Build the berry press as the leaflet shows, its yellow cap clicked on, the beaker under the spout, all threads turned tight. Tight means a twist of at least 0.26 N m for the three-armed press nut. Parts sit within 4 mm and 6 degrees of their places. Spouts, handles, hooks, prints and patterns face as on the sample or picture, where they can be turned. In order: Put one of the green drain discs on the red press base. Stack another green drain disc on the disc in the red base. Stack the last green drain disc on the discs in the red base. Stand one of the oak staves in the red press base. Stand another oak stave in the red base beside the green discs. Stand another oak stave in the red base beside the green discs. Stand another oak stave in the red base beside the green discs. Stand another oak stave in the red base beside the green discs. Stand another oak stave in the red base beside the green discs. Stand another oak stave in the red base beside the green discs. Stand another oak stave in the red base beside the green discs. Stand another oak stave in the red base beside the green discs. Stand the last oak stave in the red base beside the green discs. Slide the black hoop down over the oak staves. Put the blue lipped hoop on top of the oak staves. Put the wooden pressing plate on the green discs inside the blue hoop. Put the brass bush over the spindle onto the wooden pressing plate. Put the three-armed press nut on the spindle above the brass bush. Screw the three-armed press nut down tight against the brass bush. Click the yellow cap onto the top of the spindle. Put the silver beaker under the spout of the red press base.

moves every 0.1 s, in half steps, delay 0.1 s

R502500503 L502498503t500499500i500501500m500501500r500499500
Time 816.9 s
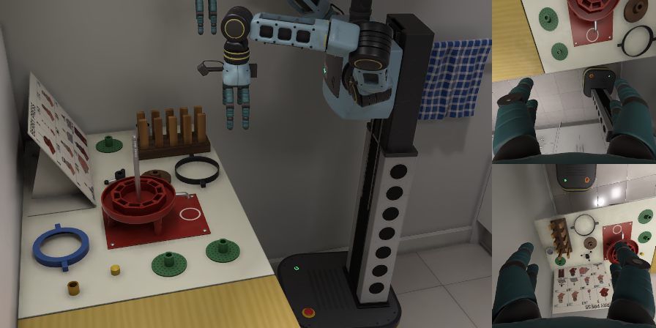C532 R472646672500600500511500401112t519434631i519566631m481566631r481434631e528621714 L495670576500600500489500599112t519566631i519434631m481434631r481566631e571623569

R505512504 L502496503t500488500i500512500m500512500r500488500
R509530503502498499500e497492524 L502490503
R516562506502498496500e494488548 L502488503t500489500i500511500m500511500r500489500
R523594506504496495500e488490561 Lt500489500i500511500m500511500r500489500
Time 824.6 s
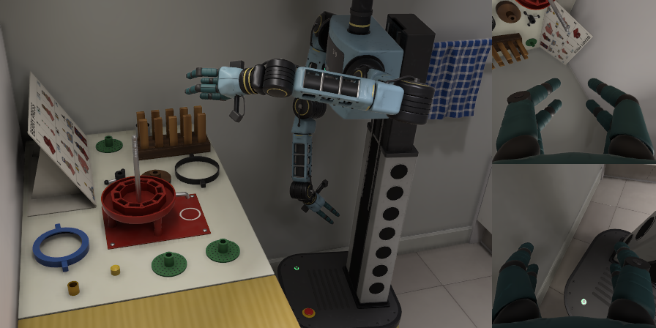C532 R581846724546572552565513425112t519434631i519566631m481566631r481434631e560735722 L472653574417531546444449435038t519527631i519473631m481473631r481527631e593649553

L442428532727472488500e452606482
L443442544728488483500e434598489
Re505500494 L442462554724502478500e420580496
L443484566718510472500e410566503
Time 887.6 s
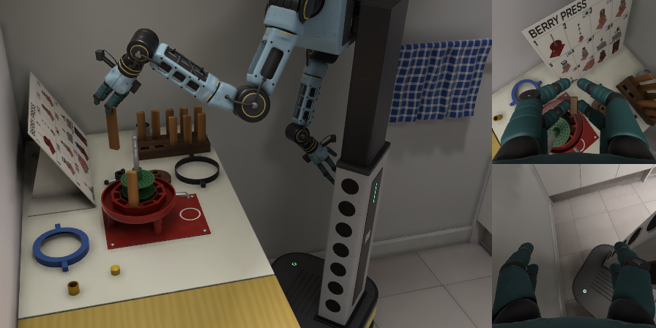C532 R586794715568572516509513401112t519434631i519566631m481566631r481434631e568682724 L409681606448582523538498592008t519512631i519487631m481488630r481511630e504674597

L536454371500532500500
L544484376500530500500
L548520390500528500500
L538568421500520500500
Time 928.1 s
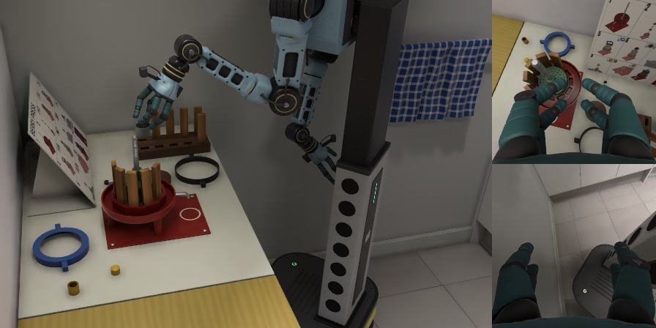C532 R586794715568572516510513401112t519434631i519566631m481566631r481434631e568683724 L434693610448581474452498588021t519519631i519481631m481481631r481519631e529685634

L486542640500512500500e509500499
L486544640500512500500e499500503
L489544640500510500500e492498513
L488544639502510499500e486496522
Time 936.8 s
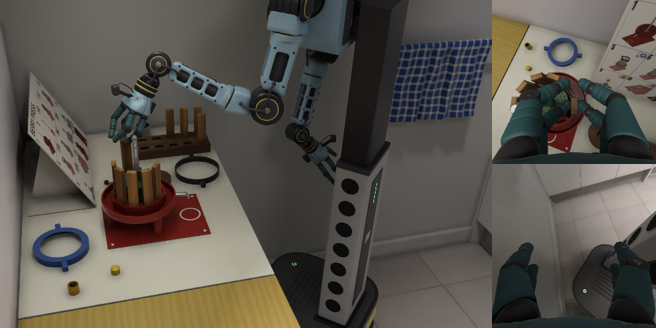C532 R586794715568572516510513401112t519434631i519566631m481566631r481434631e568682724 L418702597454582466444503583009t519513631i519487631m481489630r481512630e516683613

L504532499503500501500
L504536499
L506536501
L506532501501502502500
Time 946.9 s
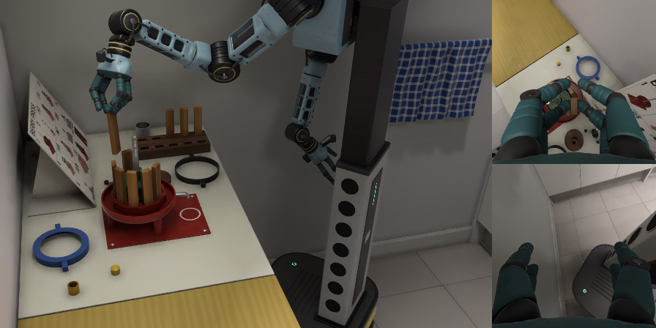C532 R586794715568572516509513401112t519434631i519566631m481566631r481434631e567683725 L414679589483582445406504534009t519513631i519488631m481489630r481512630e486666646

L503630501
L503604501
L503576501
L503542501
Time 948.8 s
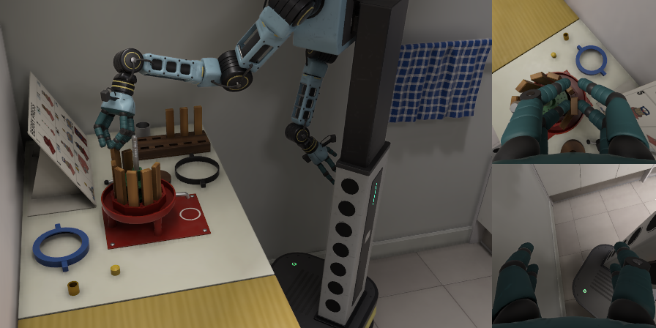C532 R586794715568572516510513401112t519434631i519566631m481566631r481434631e567683725 L414702589483582445406503534009t519513631i519488631m481489630r481512630e494672645

L503528498
L504530499
L504530499
L506528501
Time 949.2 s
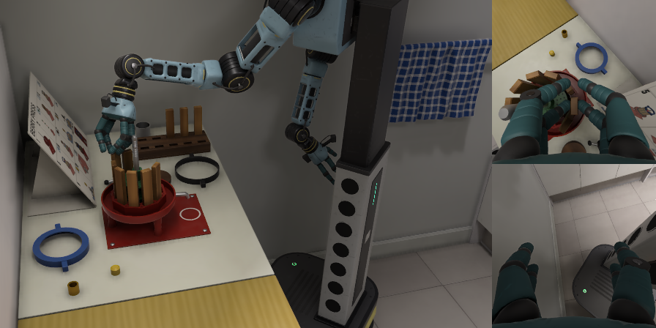C532 R586794715568572516509513401112t519434631i519566631m481566631r481434631e567683725 L414706588482582446407503536009t519513631i519488631m481489630r481512630e495673645

L504526502
hold
L503508501
hold
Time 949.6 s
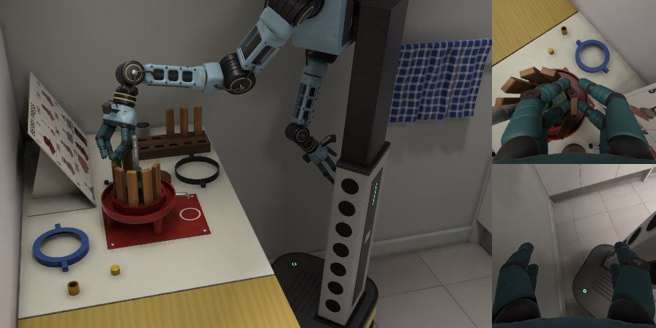C532 R586794715568572516509513401112t519434631i519566631m481566631r481434631e567683725 L414710588482582446407503536009t519513631i519488631m481489630r481512630e496674644

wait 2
Lm500513495r500487495
L503498501m500504498r500496498
L498484501t500501500i500499500m500499500r500501500
L495464503t500504500i500496500m500497500r500503500
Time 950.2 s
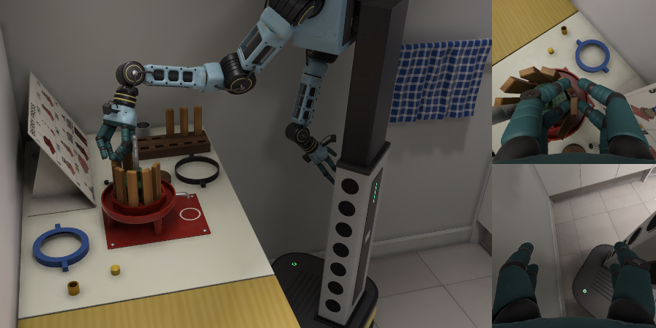C532 R586794715568572516509513401112t519434631i519566631m481566631r481434631e567683725 L414711588482582446407503536009t519513631i519488631m481489630r481512630e496674644

L486434507t500506500i500494500m500495500r500505500
L482414517498502501500m500494500r500506500e473480504
L492430549498510501500m500496501r500504501
L510462585500520500500
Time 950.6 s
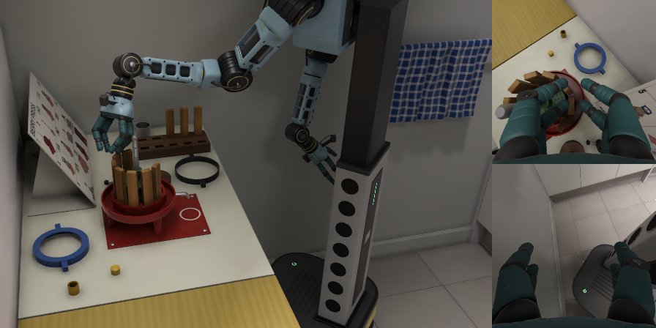C532 R586794715568572516510513401112t519434631i519566631m481566631r481434631e568683725 L412703589482582446407503536019t519518631i519483631m481484630r481517630e493672645

L524494614500528500500i500499500m500499501
L532510628500532500500e576528533
L535516633501534502500e581536505
L535520633501534502500e577542479
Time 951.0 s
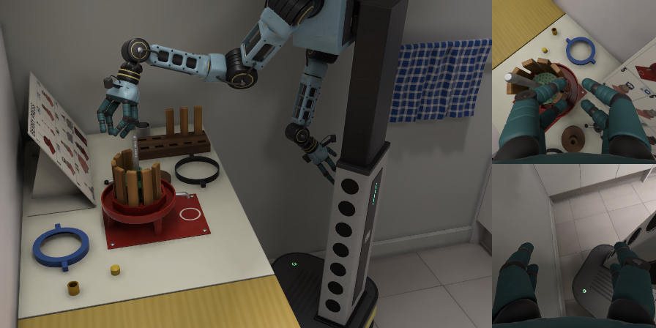C532 R586794715568572516510513401112t519434631i519566631m481566631r481434631e568682724 L414699604475582449412503547021t519519631i519481631m481482631r481519631e500673651

L535524633503534501500e569540463
L535526633503534501500e558534458
L535528636502536499500e551524468
L535528636502536499500e541518472
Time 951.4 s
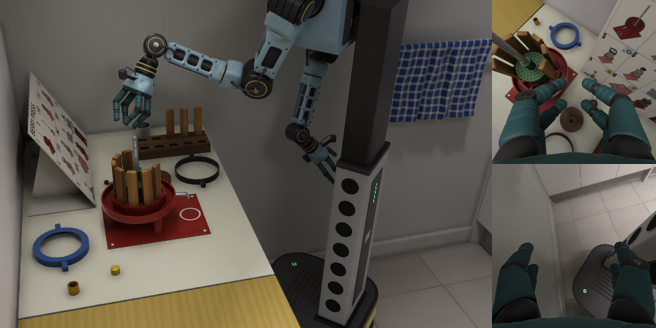C532 R586794715568572516509513401112t519434631i519566631m481566631r481434631e568683725 L419702622466582453421502561021t519519631i519481631m481481631r481519631e512679647

L537526637502536499500e535512484
L536526635503534501500e525510480
L536526635503534501500e520506491
L535526633503534501500e517502500
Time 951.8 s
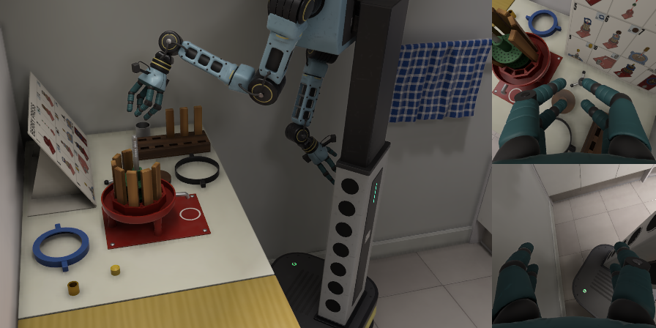C532 R586794715568572516509513401112t519434631i519566631m481566631r481434631e568683724 L424706646457582462435502576021t519519631i519481631m481481631r481519631e518682643

L535530633503534501500e506502498
L534532632503534501500e502500503
L534536632503534501500e497498507
L535538629502534499500e492496510
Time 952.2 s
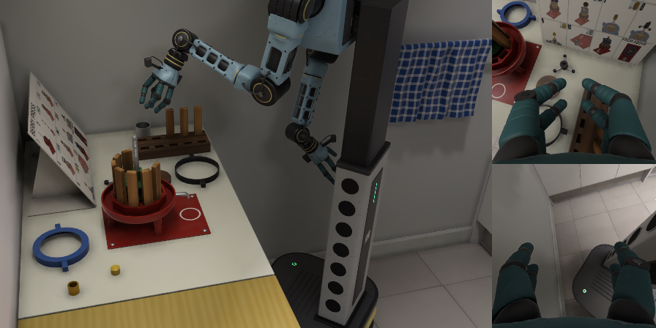C532 R586794715568572516509513401112t519434631i519566631m481566631r481434631e568683724 L429710665451582469448501585021t519519631i519481631m481481631r481519631e520682643

L533538623502532499500e486494512
L529536611501530502500e480494509
L523530586501524502500e483494507
L517522561501518502500e487496506
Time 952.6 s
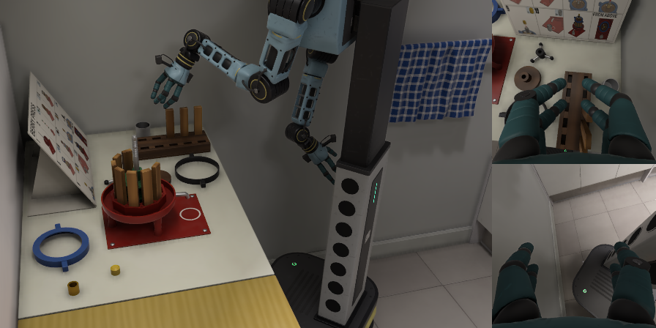C532 R586794715568572516510513401112t519434631i519566631m481566631r481434631e568683724 L435716687446582480466501594021t519519631i519481631m481481631r481519631e518681645

L511514534
hold
L503502505502502499500
hold
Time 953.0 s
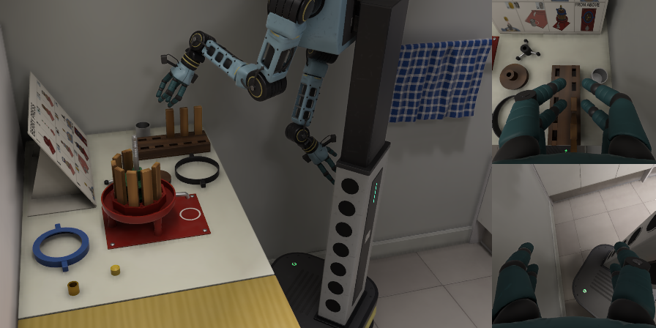C532 R586794715568572516509513401112t519434631i519566631m481566631r481434631e568683724 L437719695444581484473500596021t519519631i519481631m481481631r481519631e517681646

hold
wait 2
L501498497
L499500496
hold
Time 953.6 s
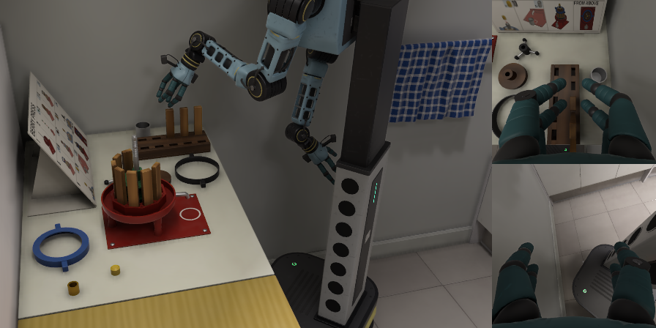C532 R586794715568572516509513401112t519434631i519566631m481566631r481434631e568683724 L437719696445582484473500596021t519519631i519481631m481481631r481519631e517681646

hold
hold
hold
L502508499
L502518499
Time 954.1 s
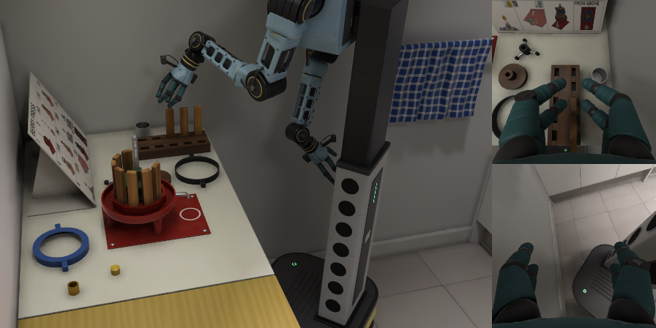C532 R586794715568572516509513401112t519434631i519566631m481566631r481434631e568683724 L437720695445582484473500596021t519519631i519481631m481481631r481519631e517681646

L502530499500498500500
L503534501
L503532501
L503526501
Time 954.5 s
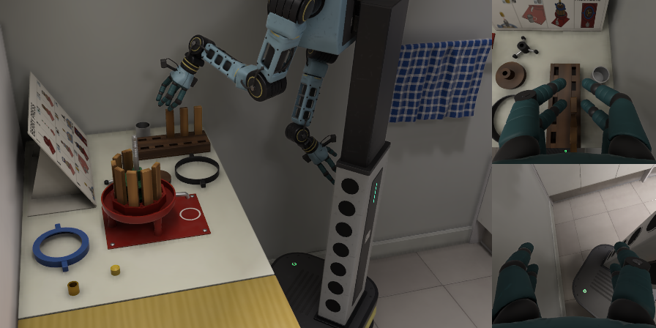C532 R586794715568572516509513401112t519434631i519566631m481566631r481434631e568683724 L437723695445582484472500596021t519519631i519481631m481481631r481519631e517681646

hold
L502508499
hold
hold
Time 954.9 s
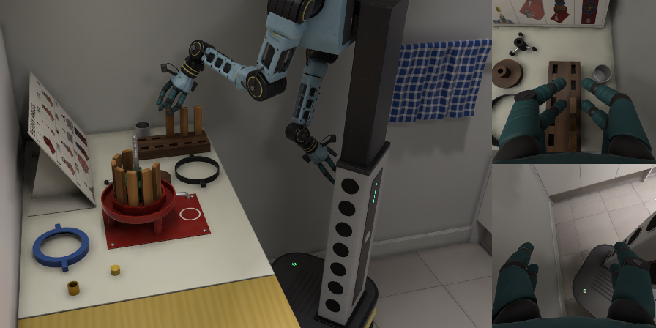C532 R586794715568572516509513401112t519434631i519566631m481566631r481434631e568683724 L437727695445582484472500596021t519519631i519481631m481481631r481519631e517681646

hold
Lt500494500i500506500m500508500r500492500
Lm500516496r500485496
Lm500516495r500484495
Lm500515494r500484494
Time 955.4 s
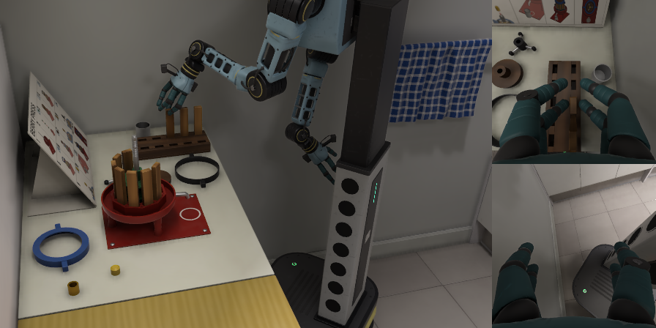C532 R586794715568572516509513401112t519434631i519566631m481566631r481434631e568683724 L437727695445582484472500596014t519515631i519485631m481487631r481513631e517681646

Lm500517492r500483492
hold
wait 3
L502480499
L502458499
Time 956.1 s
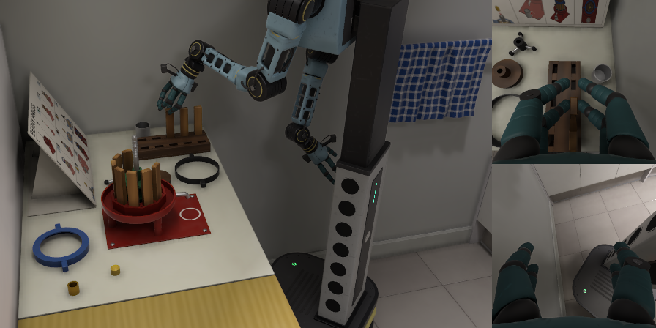C532 R586794715568572516509513401112t519434631i519566631m481566631r481434631e568683724 L437727695445582484472500596010t519513631i519487631m481489631r481511630e517681646

L502430499
L502410496500502500500
L504406473500512500500e501506477
L506416448500522500500e507516447
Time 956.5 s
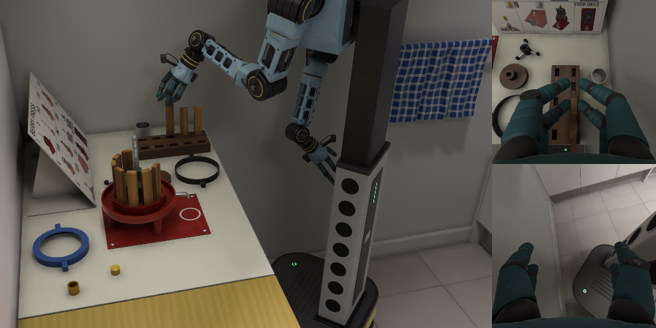C532 R586794715568572516509513401112t519434631i519566631m481566631r481434631e568683724 L437717695445582485473500596010t519513631i519487631m481489631r481511630e517681646

L506438416500534500500
L508458398498542501500
L509472385498548501500
L509478382498550501500
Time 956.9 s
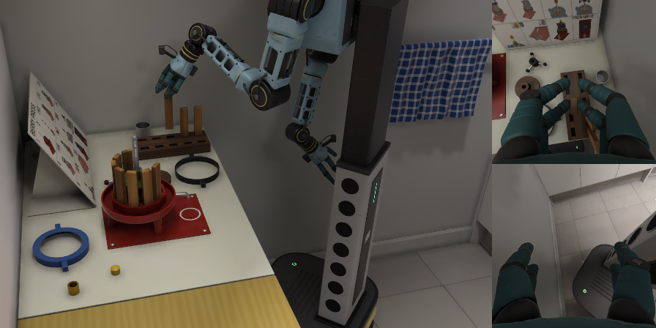C532 R586794715568572516510513401112t519434631i519566631m481566631r481434631e568683724 L437707683443582495491500600010t519513631i519487631m481489631r481511630e519684636

L510480384498552501500e529496362
L510480384498552501500e527484358
L510478384499552503500e527474358
L510478384499550503500e529464364
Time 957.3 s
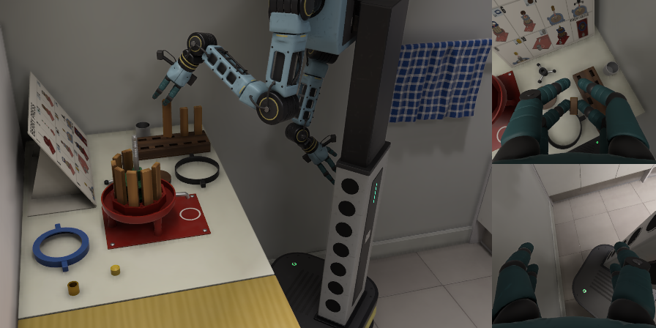C532 R586794715568572516510513401112t519434631i519566631m481566631r481434631e568682724 L438705667443582509515500599010t519513631i519487631m481489631r481511630e524684615

L512476386498550501500e530454370
L511474388498550501500
L513470387498552501500
L512468386498552501500
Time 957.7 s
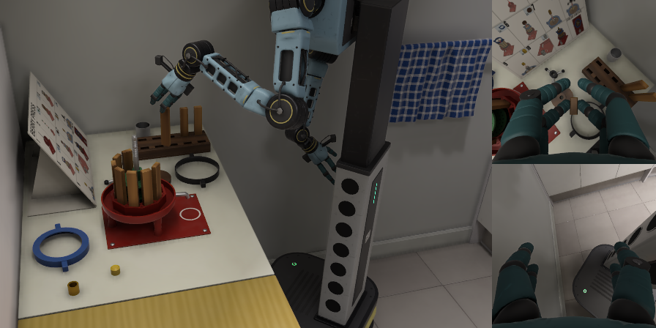C532 R586794715568572516510513401112t519434631i519566631m481566631r481434631e567683725 L439701647448582525545501590009t519513631i519487631m481489631r481511630e528678594

L512464386498552501500
L512462386498550501500
L511460388498550501500
L511460388498550501500
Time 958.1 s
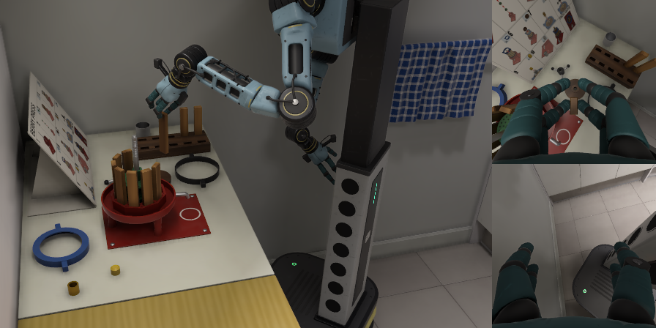C532 R586794715568572516510513401112t519434631i519566631m481566631r481434631e568683724 L441697631455582537565501576009t519513631i519487631m481489631r481511630e533668579

L511458388498552501500
L512460386500552500500
L513460384500552500500
L513464387500550500500
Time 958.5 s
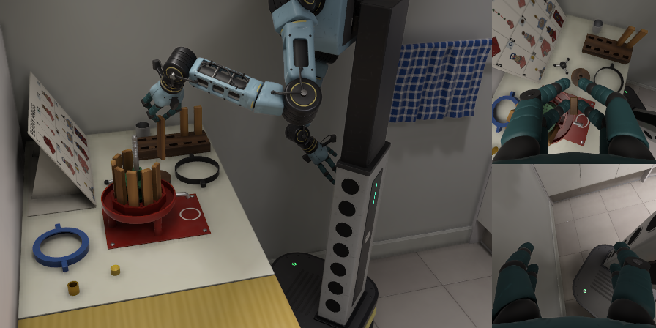C532 R586794715568572516509513401112t519434631i519566631m481566631r481434631e568683724 L442690611468582548585502552009t519513631i519487631m481489631r481511630e534660573

L512486400498544501500
L510514418498536501500
L508554448499524498500
L506584474
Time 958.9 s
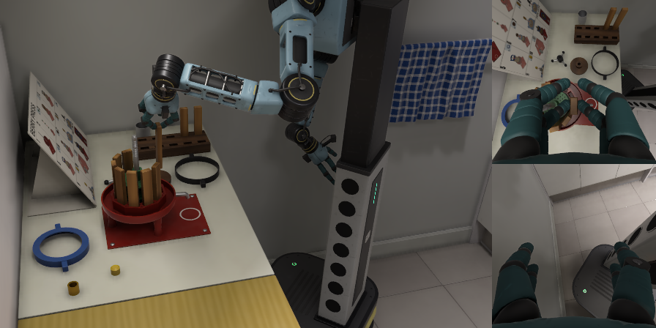C532 R586794715568572516509513401112t519434631i519566631m481566631r481434631e568683724 L444688596479581554595503531009t519513631i519487631m481489631r481511630e531656569

L504584492
L503568498
L504540499
L503520501498500501500
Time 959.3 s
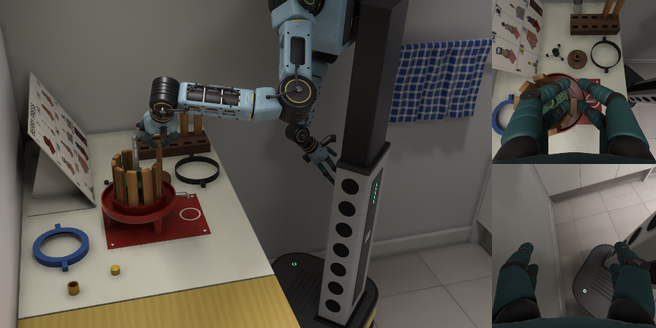C532 R586794715568572516509513401112t519434631i519566631m481566631r481434631e568683725 L444700593483582555596502527009t519513631i519487631m481489631r481511630e530658570

hold
hold
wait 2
L504498502
hold
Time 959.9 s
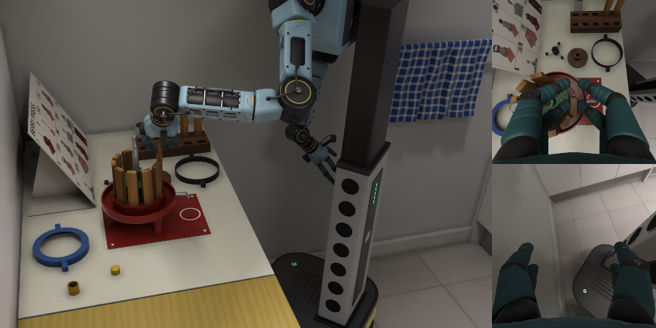C532 R586794715568572516509513401112t519434631i519566631m481566631r481434631e568683725 L444702593482582555596503527009t519513631i519487631m481489631r481511630e530658571

L503502505498500501500
L505508507497500502500
L503518508
L503526505
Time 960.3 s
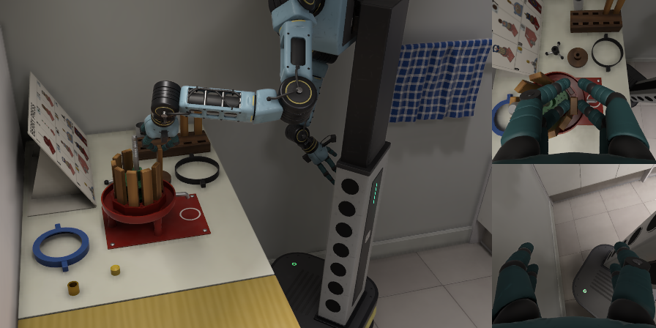C532 R586794715568572516510513401112t519434631i519566631m481566631r481434631e568683725 L444703594482582554596504527009t519513631i519487631m481489631r481511630e531659571

L502530503498500501500
L501530502
L501528502
L500524500
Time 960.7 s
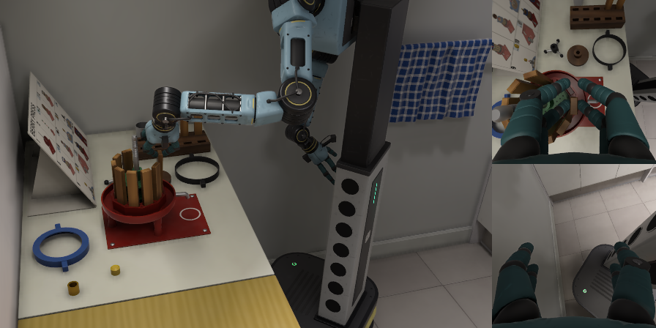C532 R586794715568572516509513401112t519434631i519566631m481566631r481434631e568683725 L444707594481582553596504527009t519513631i519487631m481489631r481511630e531660572

L503516501
L503508501
hold
hold
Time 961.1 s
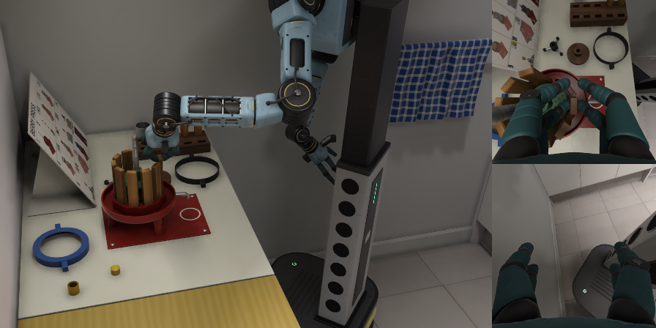C532 R586794715568572516510513401112t519434631i519566631m481566631r481434631e568683725 L444710594481583553596504527009t519513631i519487631m481489631r481511630e531660572

hold
hold
hold
L502498503
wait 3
Lm500513495r500488495
Lm500504498r500496498e501492494
Lt500501500i500499500m500499500r500501500e499476481
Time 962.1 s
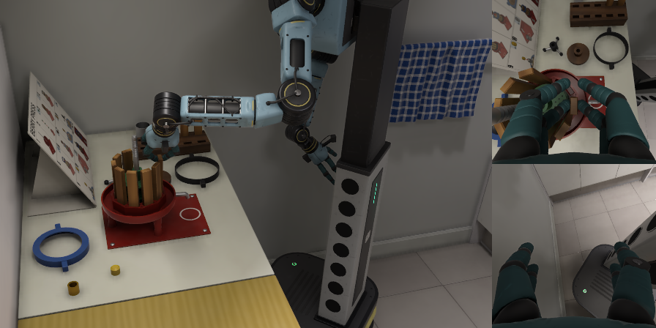C532 R586794715568572516510513401112t519434631i519566631m481566631r481434631e568683725 L444710594481583553596504527009t519513631i519487631m481488631r481512630e531660572

Lt500504500i500496500m500497500r500503500e499454467
Lt500506500i500494500m500495500r500505500e495440457
L504492502m500494500r500506500e493436458
L507476503r500504500
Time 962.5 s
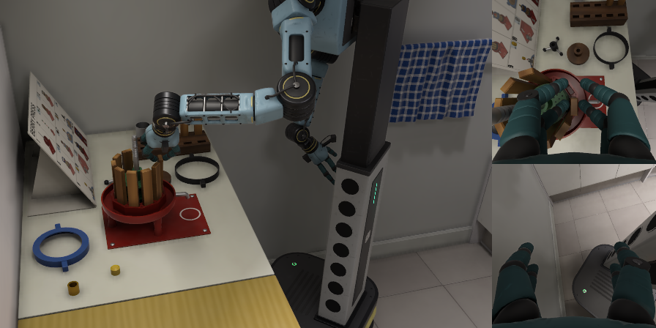C532 R587794715568572516510513401112t519434631i519566631m481566631r481434631e568682724 L444710594481583553596504527016t519516631i519484631m481486631r481515631e531655568

L511452505m500498500
L520420508m500499500
L526406521500494500500
L522424550502482499500
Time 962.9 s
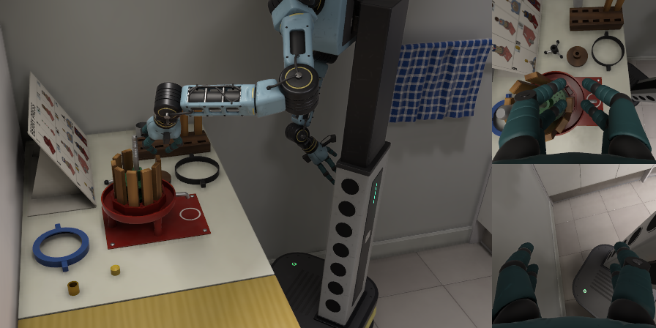C532 R586794715568572516510513401112t519434631i519566631m481566631r481434631e568683724 L445704595481583553596505527021t519519631i519481631m481481631r481518631e532648564

L513454583502468499500
L504482606503456501500
L501500618504450499500
L500506621504448499500
